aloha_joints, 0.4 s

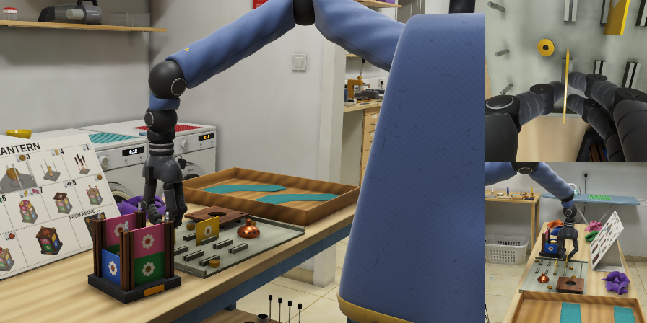R joints 116 20 -126 104 -59 17 -8, 753 -58 70, -1 -1 -100, -100 2 1, 1, tips 0 -13 177, 15 11 179, -15 11 179. Torso joints 626. Camera -242 975 506, 58 -79 -19, -80 -59 2
[2.018, 0.342, -2.191, 1.809, -1.038, 0.304, -0.133, 0.01, 0.000, -0.013, 0.177, 0.015, 0.011, 0.179, -0.015, 0.011, 0.179, 0.626]

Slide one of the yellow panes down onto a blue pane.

[2.068, 0.346, -2.180, 1.816, -1.057, 0.352, -0.133, 0.00, 0.000, 0.003, 0.170, 0.015, -0.002, 0.173, -0.015, -0.001, 0.173, 0.628]
